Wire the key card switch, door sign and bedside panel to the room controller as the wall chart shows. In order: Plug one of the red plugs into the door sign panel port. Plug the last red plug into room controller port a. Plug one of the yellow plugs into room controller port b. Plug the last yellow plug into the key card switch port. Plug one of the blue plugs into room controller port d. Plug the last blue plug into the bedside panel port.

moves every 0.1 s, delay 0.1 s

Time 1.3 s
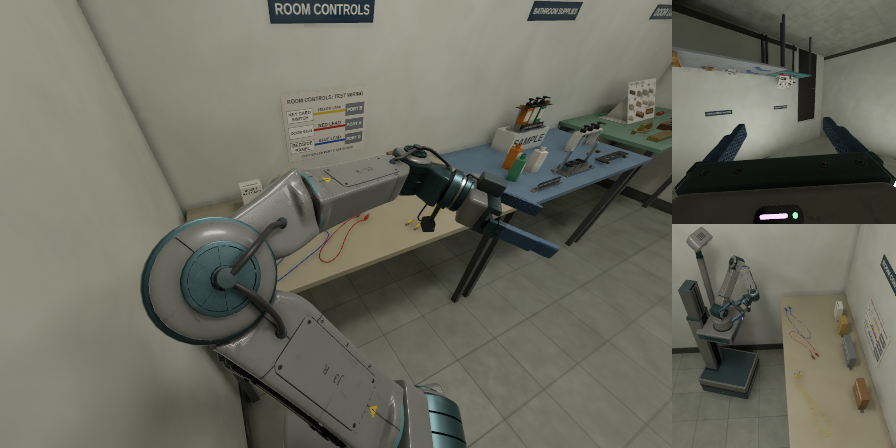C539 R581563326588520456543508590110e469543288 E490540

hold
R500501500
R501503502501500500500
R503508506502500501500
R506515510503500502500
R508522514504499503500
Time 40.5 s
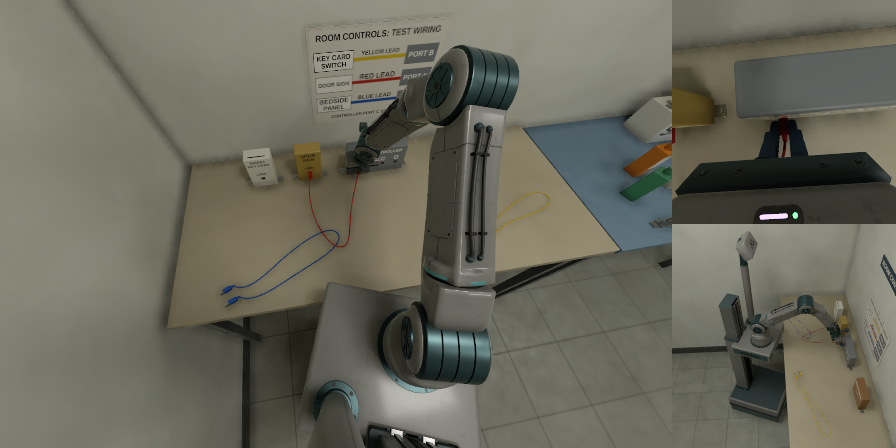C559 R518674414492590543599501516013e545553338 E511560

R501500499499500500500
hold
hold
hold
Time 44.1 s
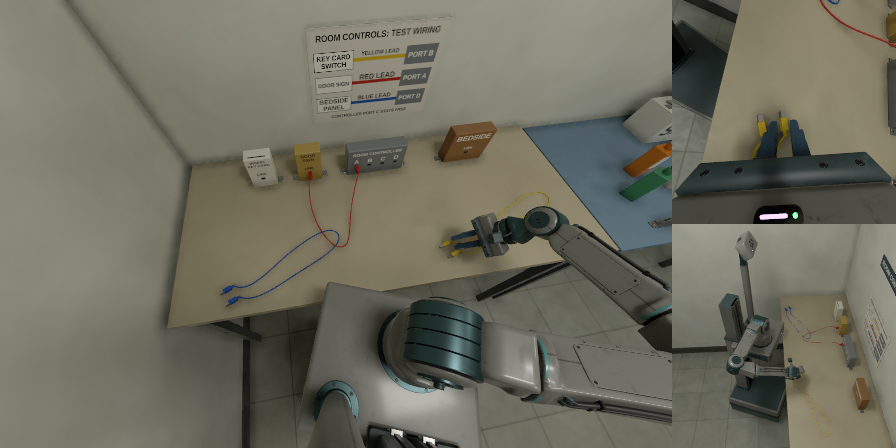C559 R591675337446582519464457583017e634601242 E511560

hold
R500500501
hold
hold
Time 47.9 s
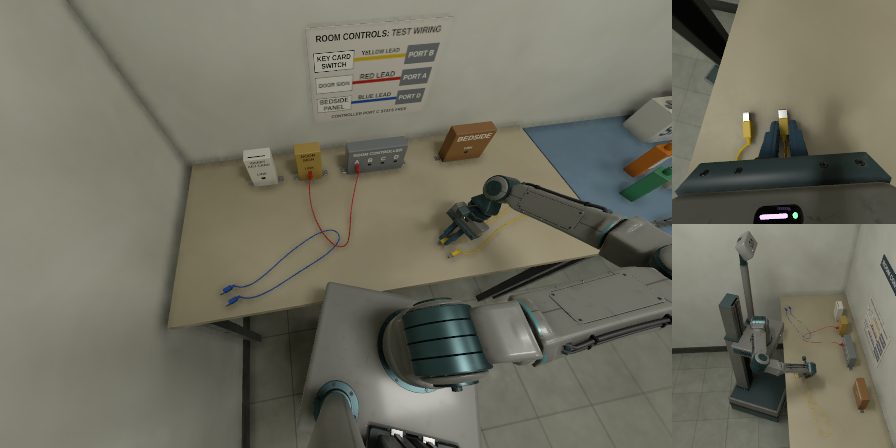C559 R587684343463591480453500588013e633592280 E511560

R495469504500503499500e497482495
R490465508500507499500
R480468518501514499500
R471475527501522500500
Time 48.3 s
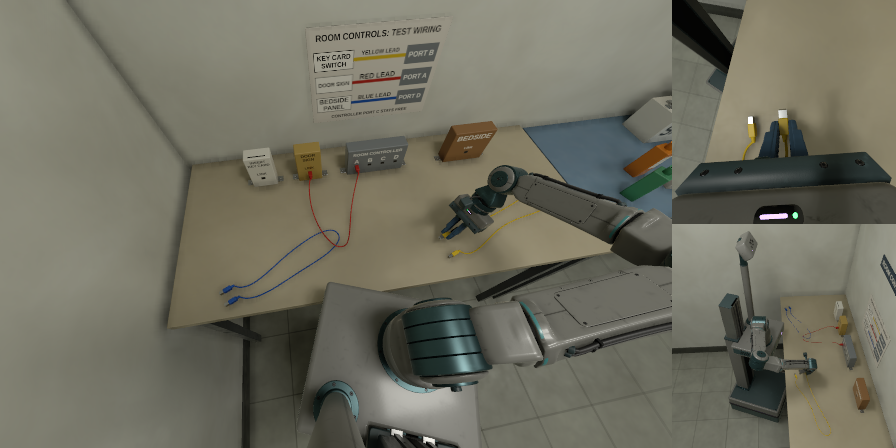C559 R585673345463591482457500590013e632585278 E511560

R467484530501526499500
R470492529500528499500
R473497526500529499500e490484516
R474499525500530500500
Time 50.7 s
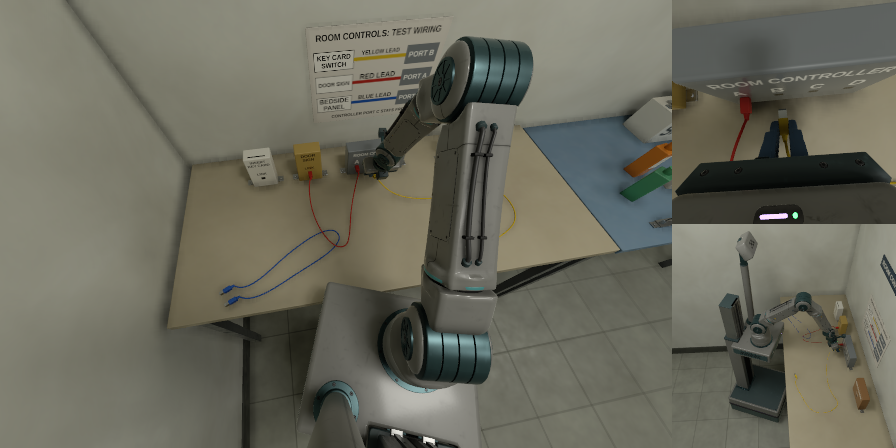C559 R532675407493590543599501515013e545548335 E511560

R497500507
R497500509
R498500509
R498500507
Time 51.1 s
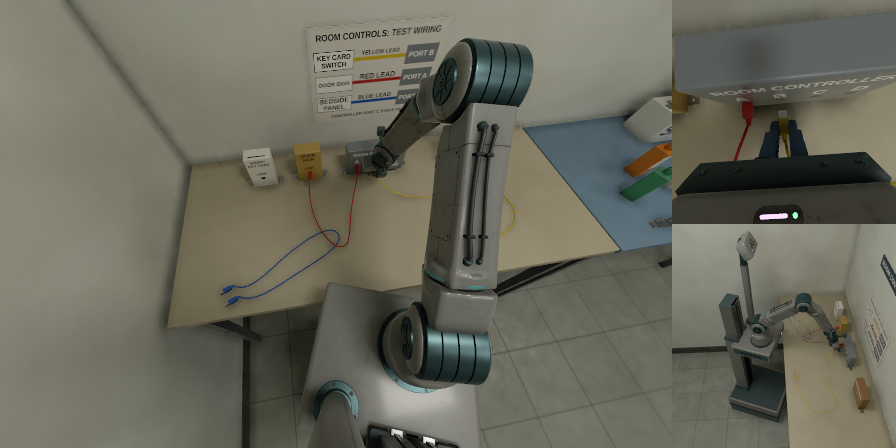C559 R531675409493590542599501515013e546549335 E511560

R499500507
R499500506
R498500506
R499500506
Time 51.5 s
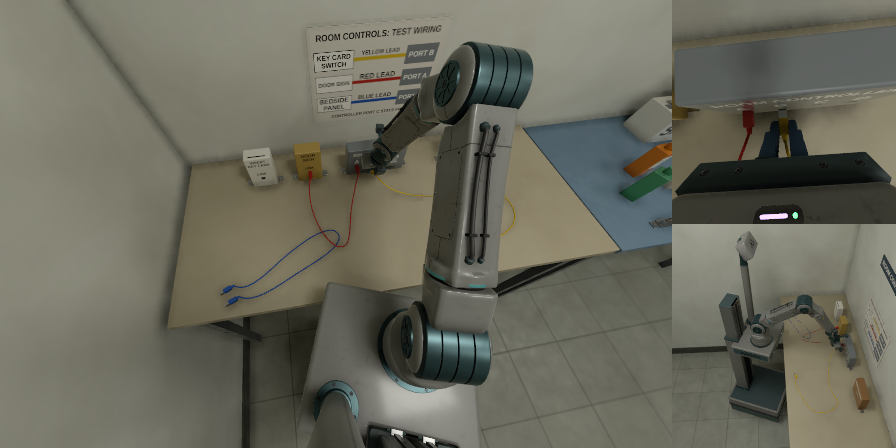C559 R531675412493590542599501515013e548551337 E511560

R499500505
R499500504
hold
hold
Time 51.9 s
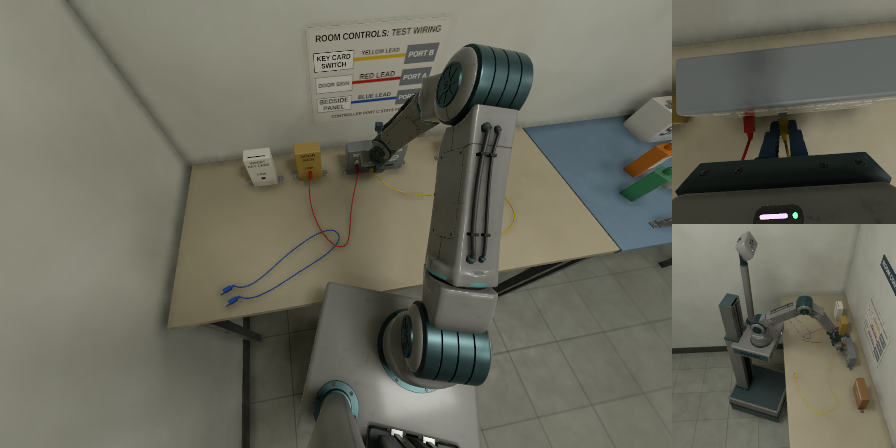C559 R530674414493590542599501515013e549552337 E511560

R499501505
R499501507
R498501509
R498501510
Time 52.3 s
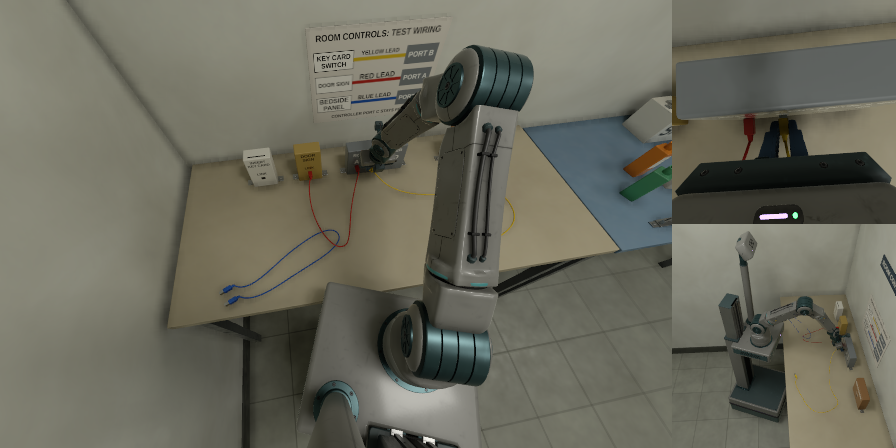C559 R530674415493591542599500515013e549552338 E511560

R498501510502500501500
R498501509
R498502509504500501500
R498502509506500501500
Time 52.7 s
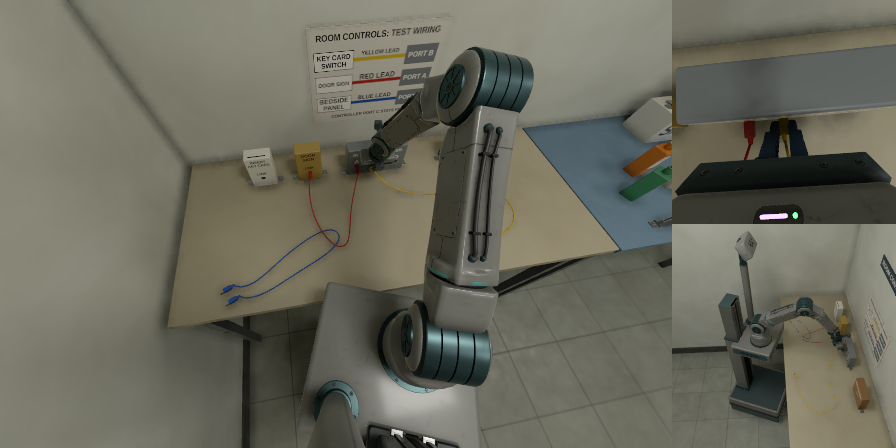C559 R530674417493590542599501515013e550553339 E511560

hold
hold
hold
R499501506501500500500
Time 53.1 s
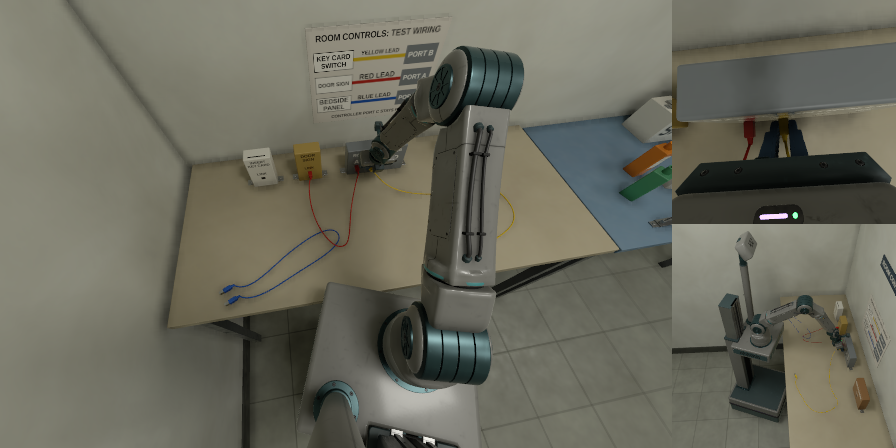C559 R530675416493589545599500515013e546552339 E511560

R499500503499500500500
R500500501498500500500
R500499498498499500500
hold
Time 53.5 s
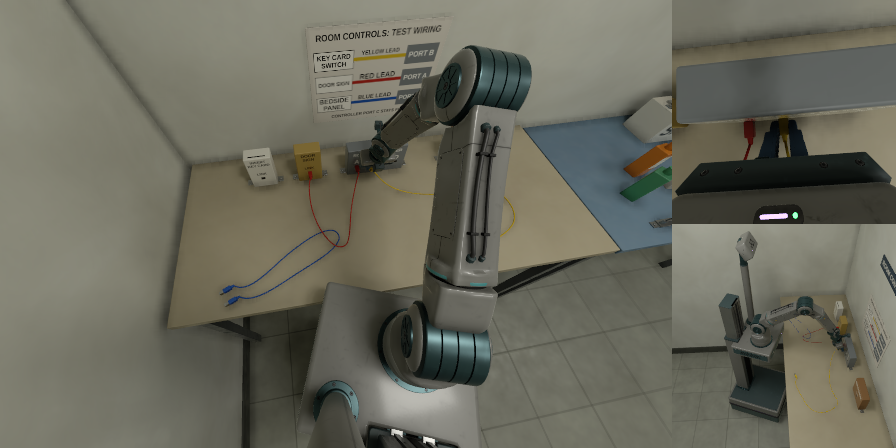C559 R530674416493590542599501515013e549552338 E511560

hold
hold
R499500499
R499500500500500500513
hold
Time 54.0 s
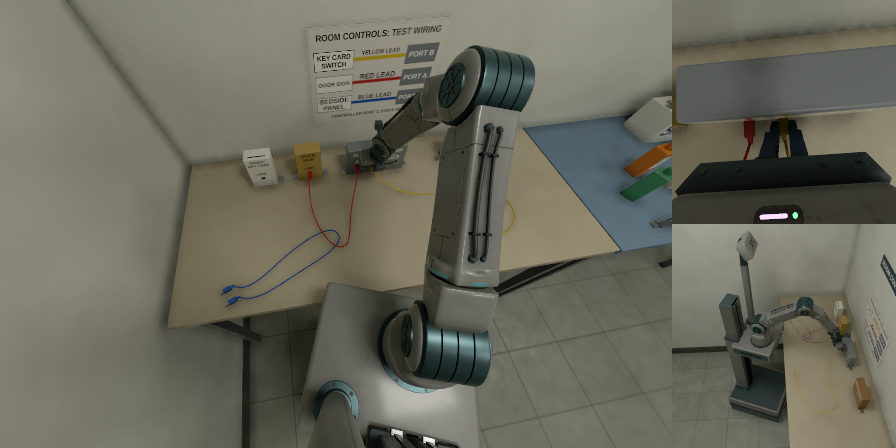C559 R530674416493590542599501516013e550553338 E511560

hold
hold
R501498499
R501490496
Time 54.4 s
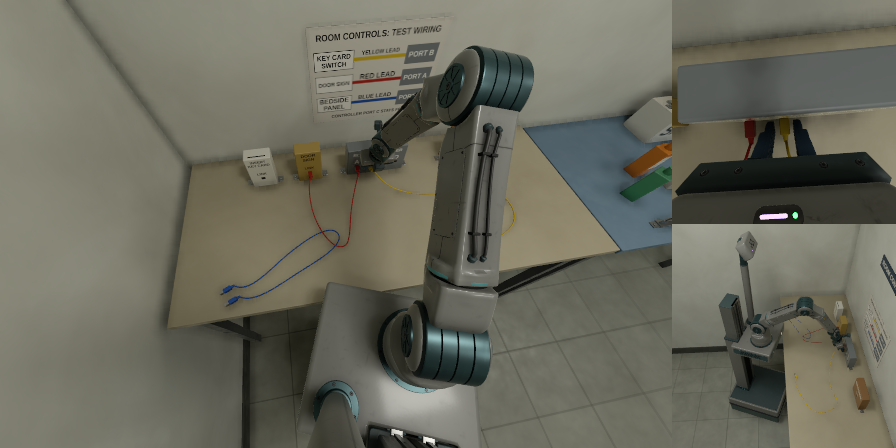C559 R530674416493590542599501516026e550553338 E511560

R503481490500500500491
R510473478499494500500
R517473467499487500500
R527483460499480500500
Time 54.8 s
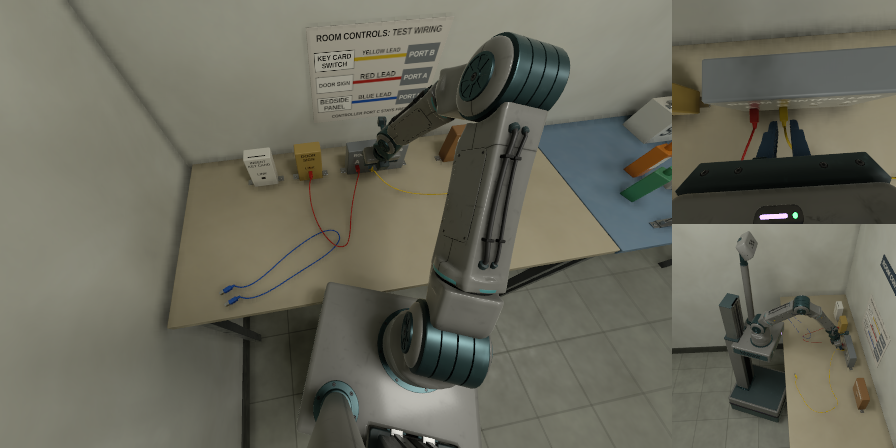C559 R533666409491591541598500522017e555547332 E511560

R530494458498475500500
R532500458499472499500
R534501458500471498500
R533501458502471496500
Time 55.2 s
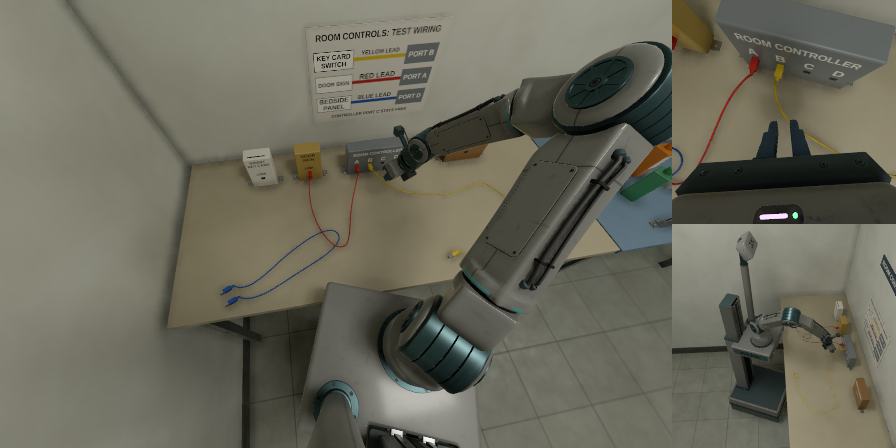C559 R545663392479591535584499554017e581545319 E511560

R532501460504472495500e553513459
R532501461506473494500e547514457
R532502461507473495500
R532502461507473496500
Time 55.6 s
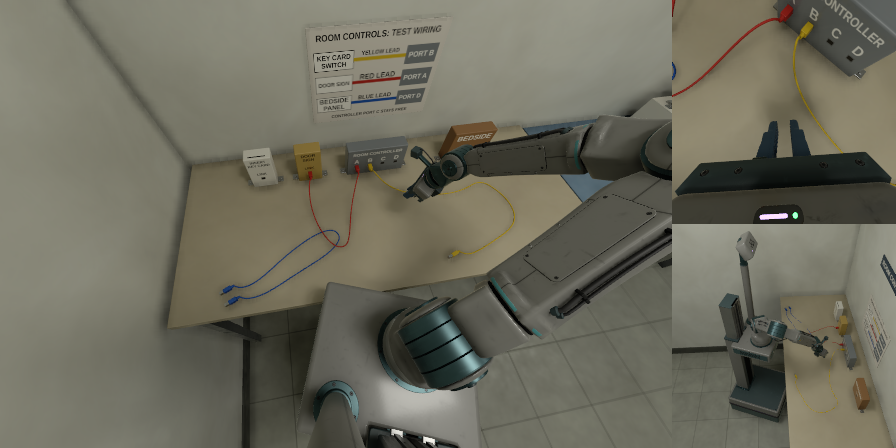C559 R559663375473591531556489582017e604550302 E511560

R532503461507473497500
R531503462508473498500
R531503462509473499500
R530504461509473500500
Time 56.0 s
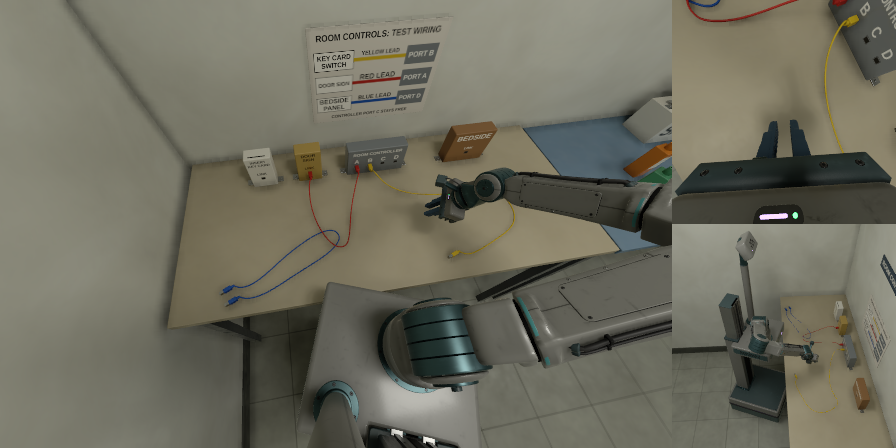C559 R572665359465589529520477595017e622562278 E511560

R530504461508473501500
R530506462508473502500
R530508462508473502500
R529513462507474503500e504546455
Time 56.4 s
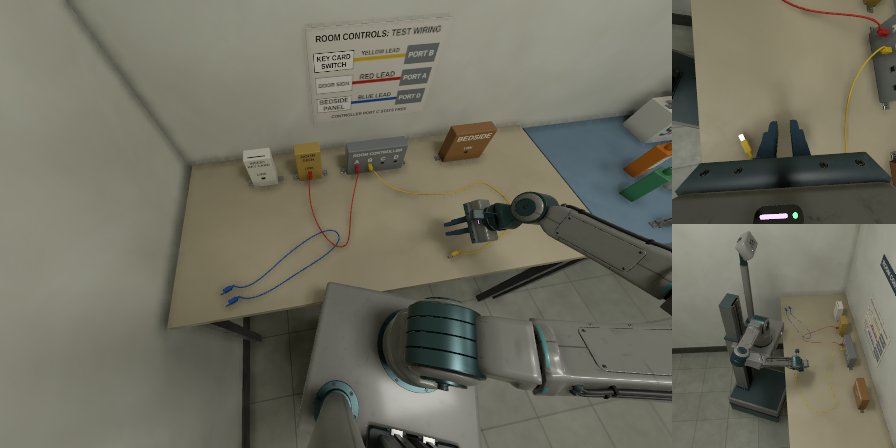C559 R585667342453585524484465592017e631582251 E511560

R527518464506477503500e500540466
R521518472503482502500e500529480
R514515481501487500500
R507509491
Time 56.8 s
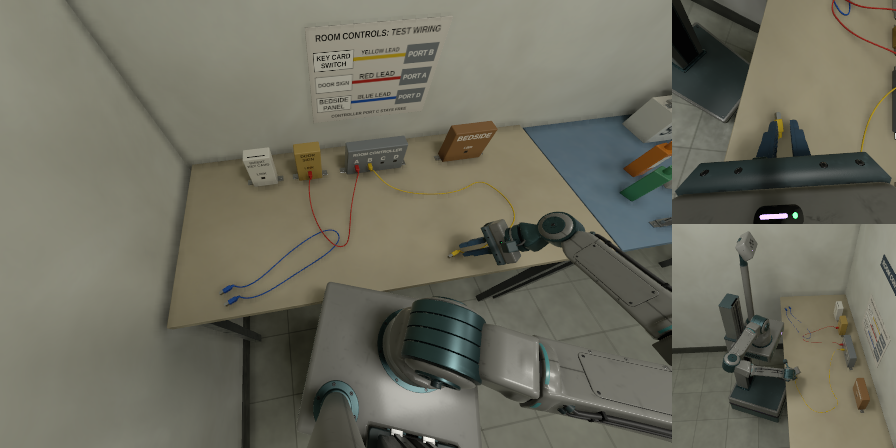C559 R595673329445582515459458581017e632599236 E511560

hold
hold
R500499500
R500501500
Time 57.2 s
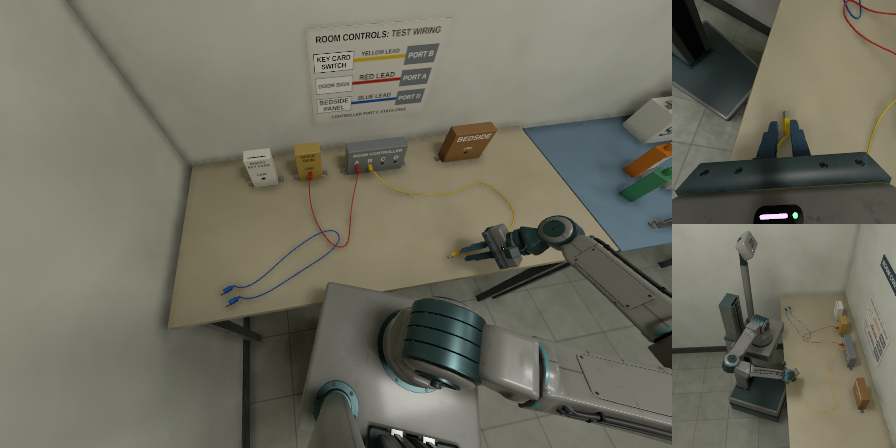C559 R596675327445582513456458579017e632601235 E511560

R498506502
R496512505
R495515507500501500500
R495515506
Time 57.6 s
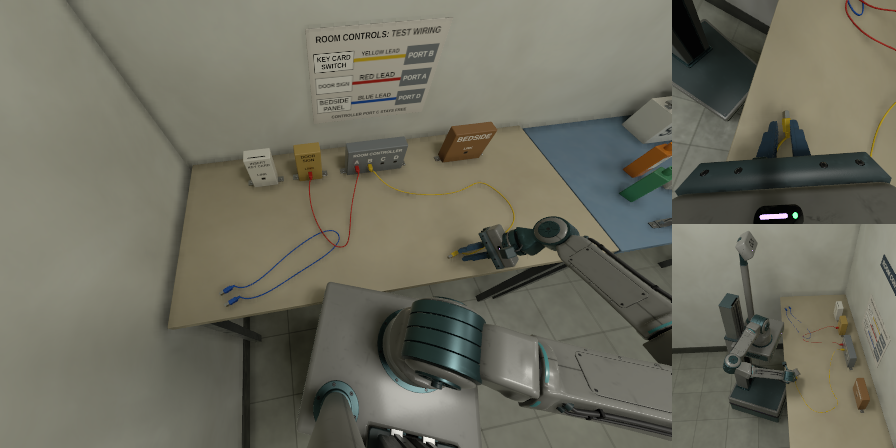C559 R595678328445582513456458580017e632602237 E511560

R497513504500501500500
R499511501
R499506502
R498505503
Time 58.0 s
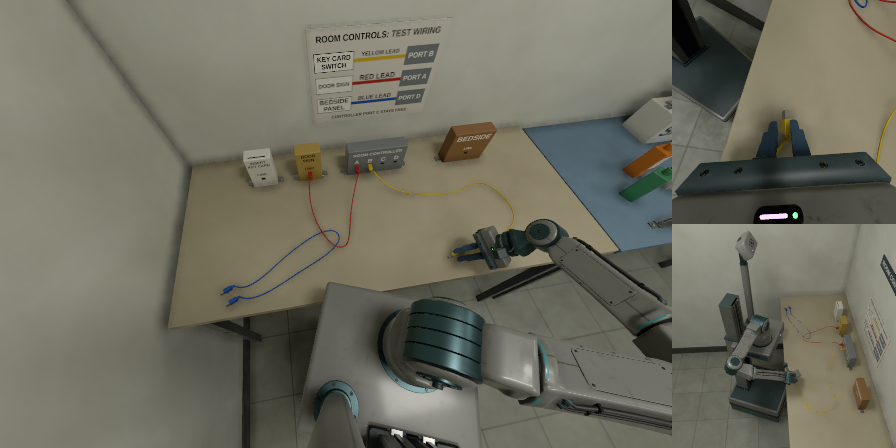C559 R594683330445582514458457580017e633605239 E511560

R497505505
R497505506
R497506505
R498506503499500499495
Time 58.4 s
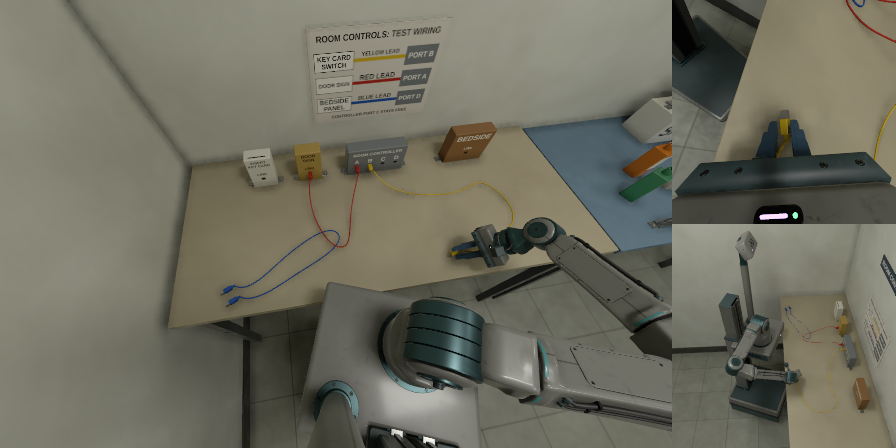C559 R593683332444582515458457580018e634605240 E511560

R499504502
R499504502498500499497
R498503503493500496500
R498502504487500492500
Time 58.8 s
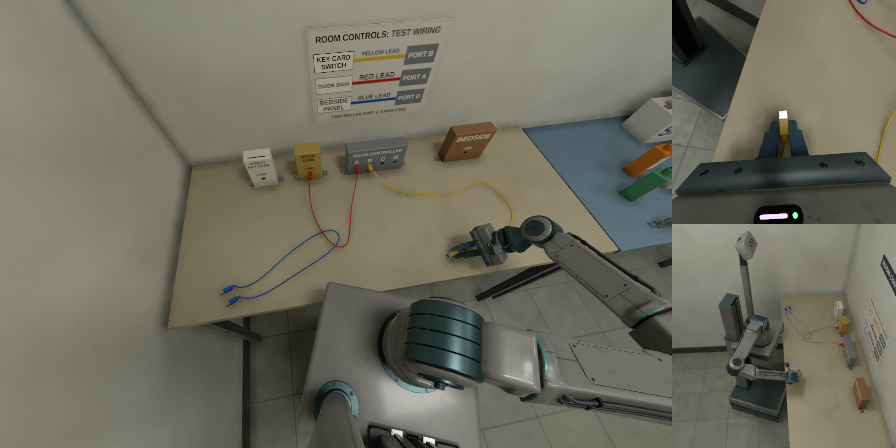C559 R593683333446583512457460581014e634604243 E511560

R498502504483500490500e502475543
R498501503482500490500
R499502502483500491500
R499502502484500491500
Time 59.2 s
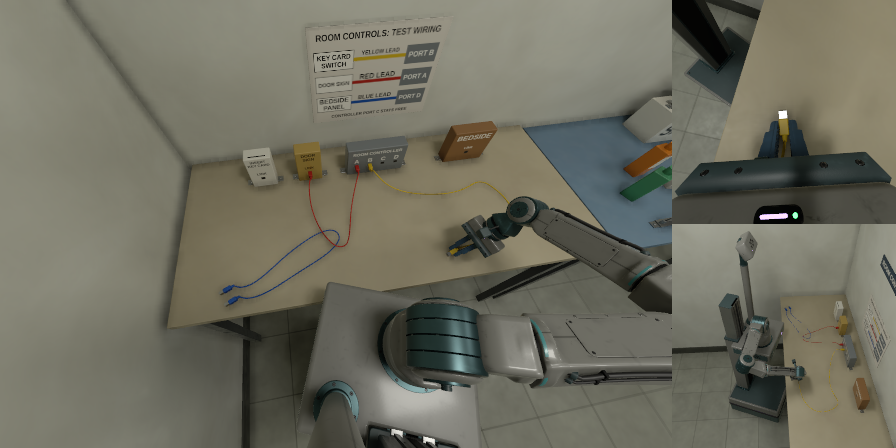C559 R592683334457590491454486587013e635594258 E511560

R499504501489500494500
R499506501
R500506500
R500506500
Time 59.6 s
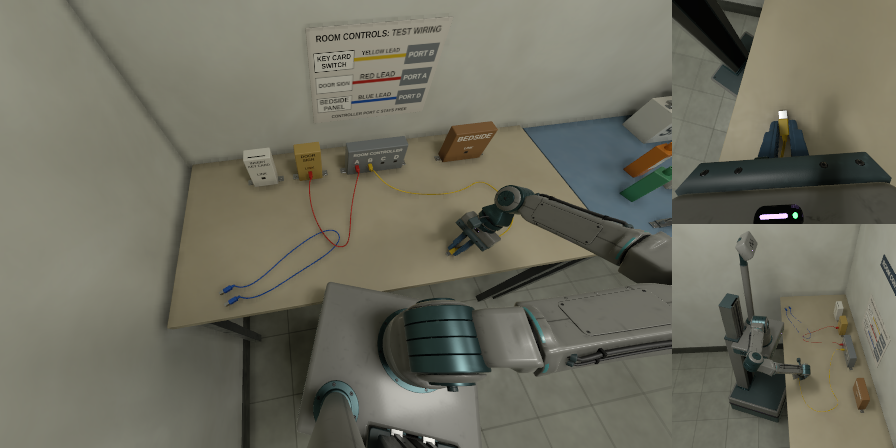C559 R592684334463591480453501588014e634589271 E511560

R500506500
R500506500501500500493
R500505500500500500493
R500505500500500500493
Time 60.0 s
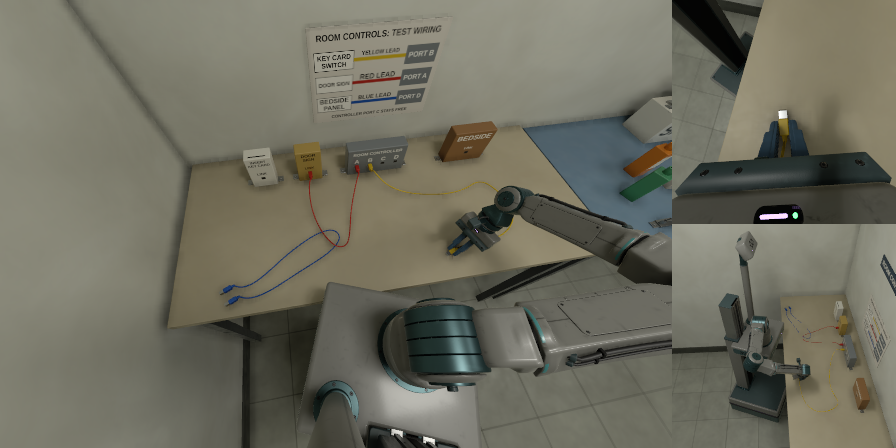C559 R592684334463591480453500588014e634590271 E511560

hold
R500504500
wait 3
R500493500
R499480500501501500500
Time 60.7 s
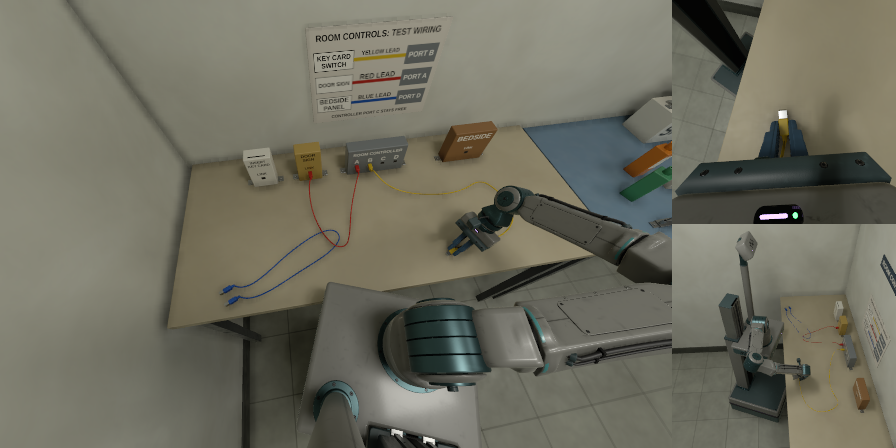C559 R592684334463591480453501588013e634590271 E511560

R493468502501503499500e496480492
R485464504500506499500
R468468509500511499500
R452476513500517499500
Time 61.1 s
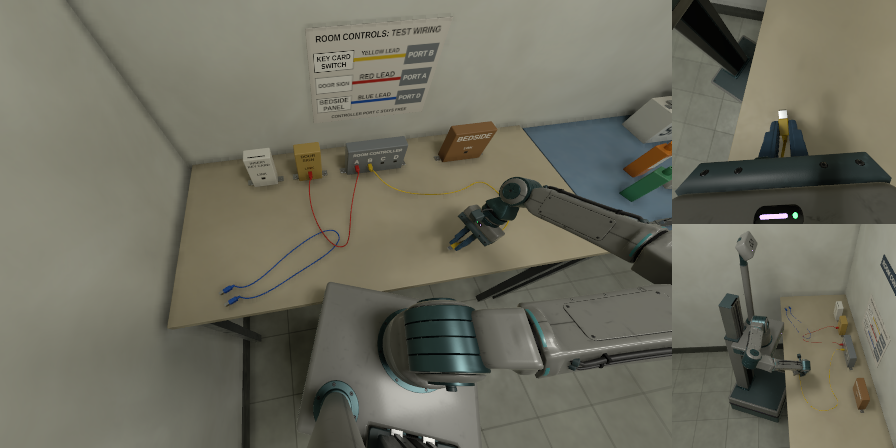C559 R589673335463591482457500590013e632583268 E511560

R440485516501520499500e489478521
R436492518501521500500e487480529
R435497519501522500500e482478538
R435499518500522499500e474473546
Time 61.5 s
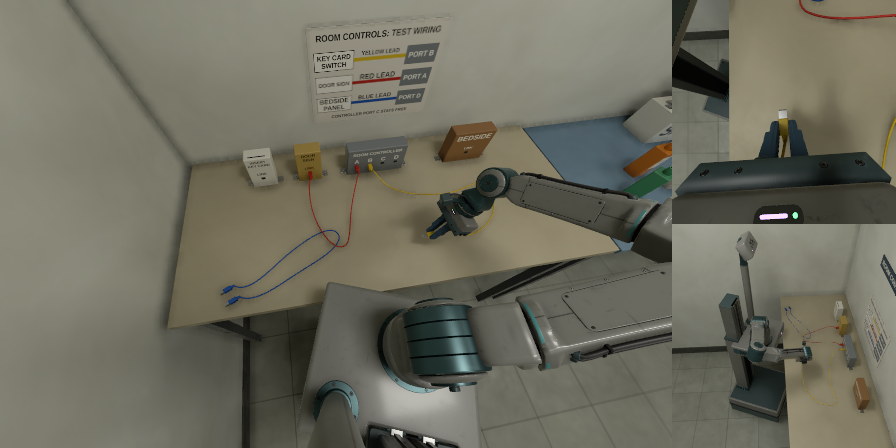C559 R566666341461592493482500598013e627572277 E511560

R435500518500522499500e465468552
R435501518500521499500e453463556
R436501518501521499500e439459556
R438500517501521499500e426457551
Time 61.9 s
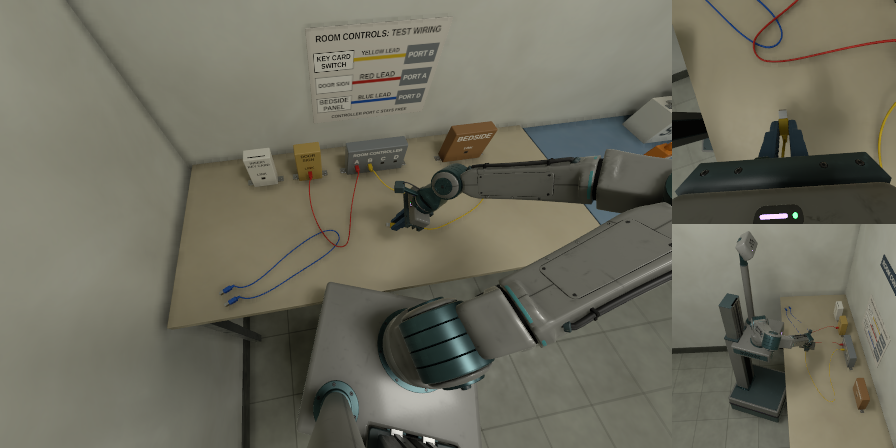C559 R539666349462593504513501599013e613559298 E511560

R444499515500519500500
R450500514500517500500
R456501513500515500500
R460500511500514500500
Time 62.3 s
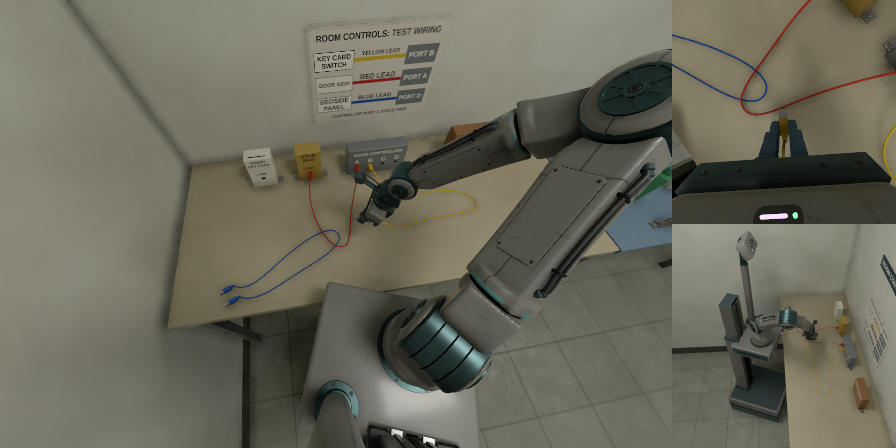C559 R515666355466593514540500592013e581543317 E511560

R464500510500513501500
R466500509501511501500
R466501509501511500500
R463500510501512500500
